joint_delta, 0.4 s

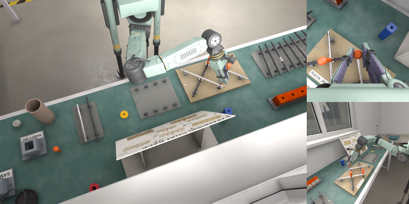R joints 24 105 -70 118 -98 83 60, 646 327 115, 46 34 -82, 61 -79 2, 23. Torso joints 590. Base. Camera 1085 -210 1094, -39 14 -91, 29 96 2

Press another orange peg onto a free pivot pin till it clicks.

R499491488499498495500477 B500500500
